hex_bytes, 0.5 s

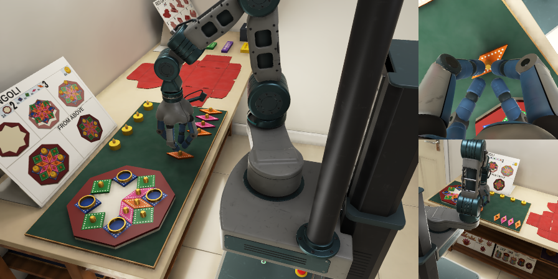R -118 601 810, 1 100 0, -26 0 -97, 20, tips 0 -19 158, 19 0 157, 0 20 157, -19 0 158. Base. Camera 665, -2 59 81, 100 4 0

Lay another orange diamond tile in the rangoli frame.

8097FC95D8027FF7ADDF8800800800800800800800800800800800800800800800
